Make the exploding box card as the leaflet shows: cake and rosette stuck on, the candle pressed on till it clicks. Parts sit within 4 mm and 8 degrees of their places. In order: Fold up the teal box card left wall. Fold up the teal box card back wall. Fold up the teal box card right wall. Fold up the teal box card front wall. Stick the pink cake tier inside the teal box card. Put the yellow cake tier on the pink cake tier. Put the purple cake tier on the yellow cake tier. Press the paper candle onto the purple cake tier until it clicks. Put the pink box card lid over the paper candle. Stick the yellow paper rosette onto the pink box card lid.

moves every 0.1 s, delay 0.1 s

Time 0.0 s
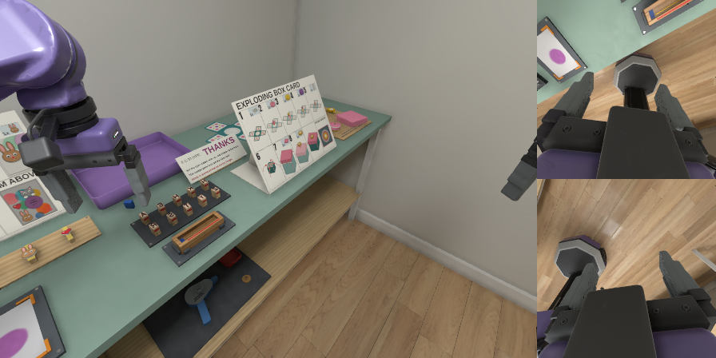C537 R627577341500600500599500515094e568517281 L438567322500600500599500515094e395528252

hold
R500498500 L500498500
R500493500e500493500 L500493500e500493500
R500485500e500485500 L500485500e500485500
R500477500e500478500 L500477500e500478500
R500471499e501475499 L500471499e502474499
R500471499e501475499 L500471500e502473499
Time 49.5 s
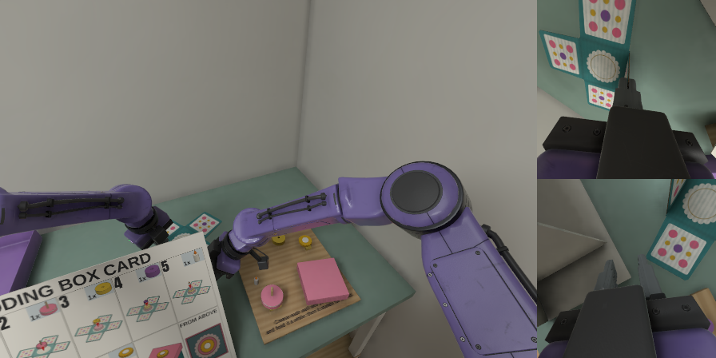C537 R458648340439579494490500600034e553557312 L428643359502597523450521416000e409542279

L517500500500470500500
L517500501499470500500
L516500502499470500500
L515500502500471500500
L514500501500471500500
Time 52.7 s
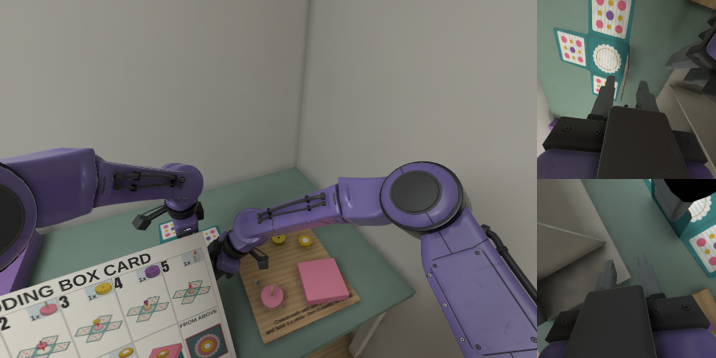C537 R458648341440579494488499599034e552556312 L444631356482597514544521413035e440531279

R475468542516478491500 L438503497497500495500
R477472540515480493500 L431503497496500495500
R483479531512484495500 L430503496496500495500
R491488518507491498500 L431504496496500495500
L434507496496500495500
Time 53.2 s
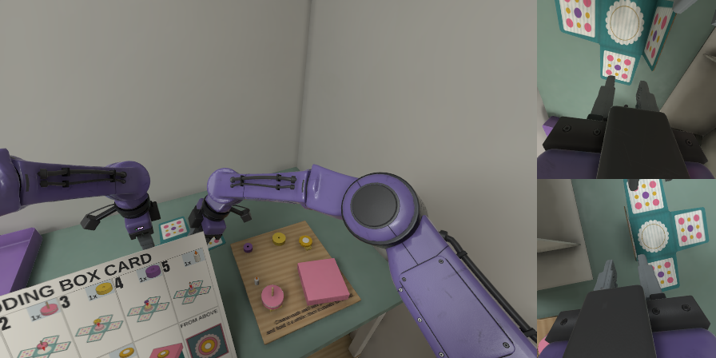C537 R449634357452587495457481588034e537561309 L414632354490599508546511412035e417535278

L444522497495500494500
L458538497495500494500
L476543498496500496500
L490537499498500497500
L499521500
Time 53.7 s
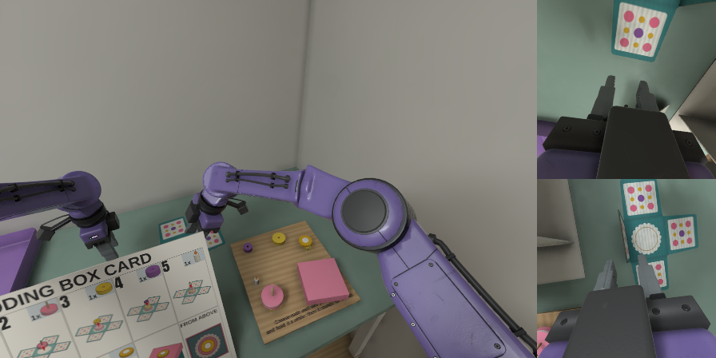C537 R448634358452587496455479587034e537561309 L393644353499600501546501411035e405547280

hold
L501501500
hold
hold
hold
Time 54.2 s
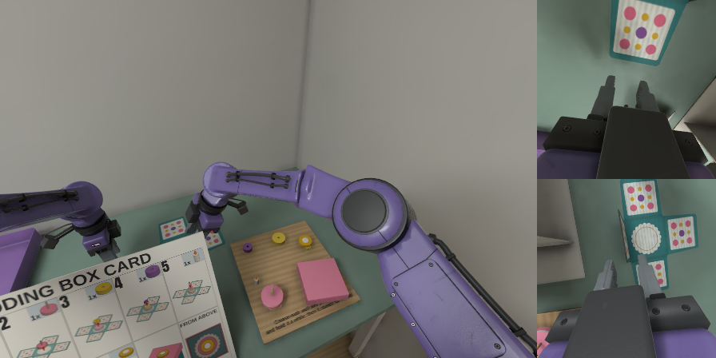C537 R448634358452587496455479587034e536561309 L393649353500600500546500411035e404551282

hold
L501499500
hold
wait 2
R494511500
R489522500
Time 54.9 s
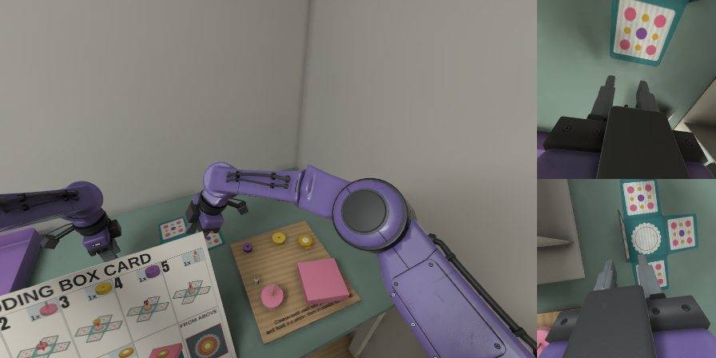C537 R448634359451587496455479587034e536561309 L393649353500600500546500411035e404551282

R486529500
R487525501
R491516500
hold
hold
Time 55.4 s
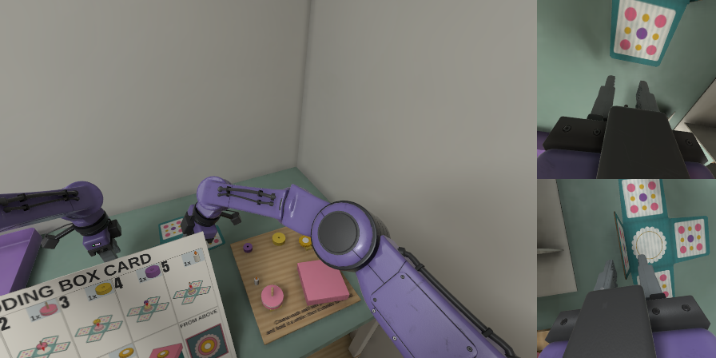C537 R443644358452587495455480587034e530571308 L393649353500600500546500411035e405551282

hold
hold
R500500500500500500466 L501510501
L502520502500501500500
L502527503
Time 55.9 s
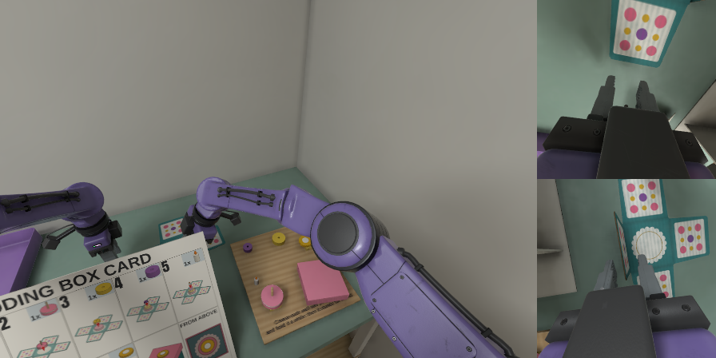C537 R443644359452587496455479587034e530571308 L393652353500600500546500411035e405553283

L502526503
L503520503
L504512502
L504505502
L504501502
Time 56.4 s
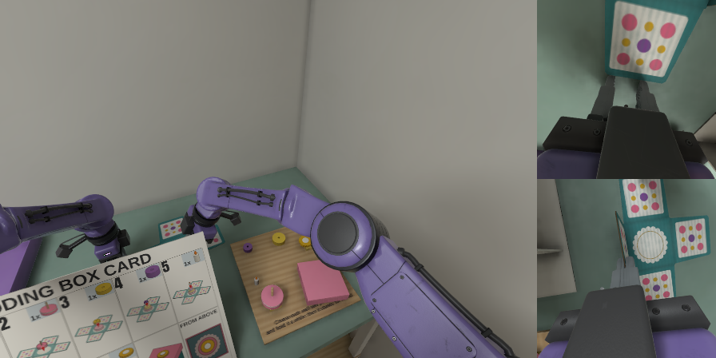C537 R443644359452587496455480587001e530571308 L394660354500600500545500411035e406558285

L504501502
L504500502
L505498502
L505495502
L505491502
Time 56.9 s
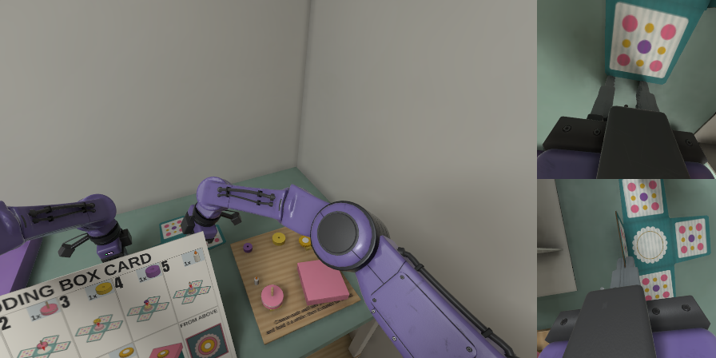C537 R443644359452588496456480587001e530571308 L395660355499600500545500411035e406558286

L506488502
L507484503
L509481504
L512478505
L514478506
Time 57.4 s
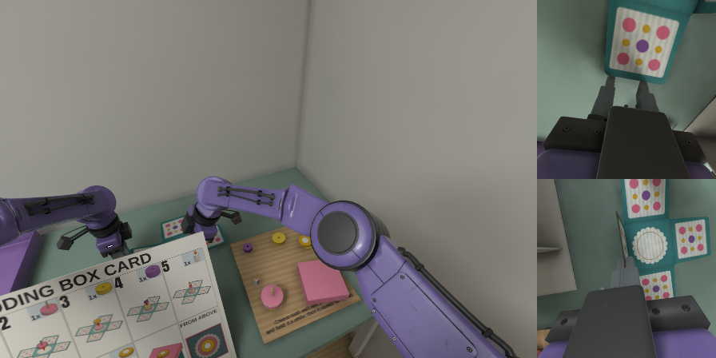C537 R443644359453588496456480587001e530570308 L397653356499600500545501411034e407555285

L515478507
L517480508
L521482510
L524485512
L527488514
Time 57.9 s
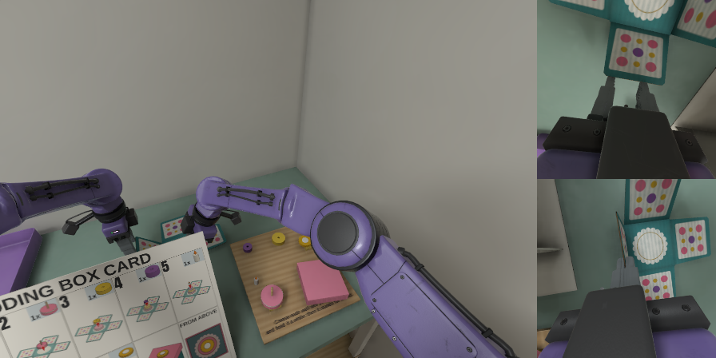C537 R443644359452588496456480587001e530571308 L405643360500600500545500411035e412550285

L529492515501500498500
L530498515502500495500
L529504515504500492500
L528511514504500491500
L526517513504500492500
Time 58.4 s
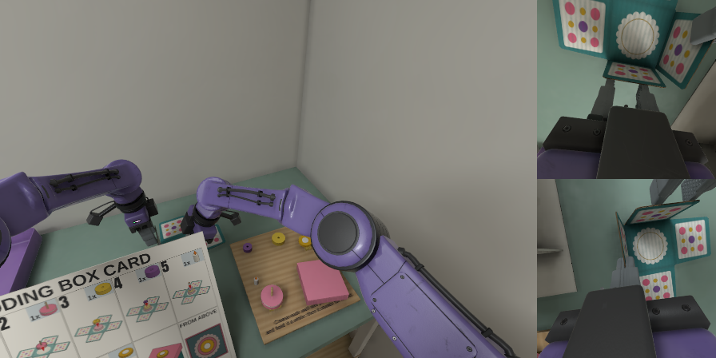C537 R443644359451587496456479587001e530571308 L418643367508600504545500411035e416553288

L523523511504500493500
L519524510504500494500
L514524507503500495500
L510522506503500495500
L507518503
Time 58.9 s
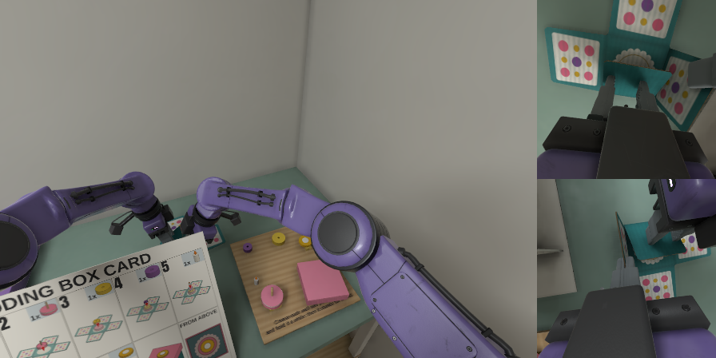C537 R443644359451587496455479587001e530571308 L427653371517598509545500411035e416562291

L504513502
L502507501
hold
hold
hold
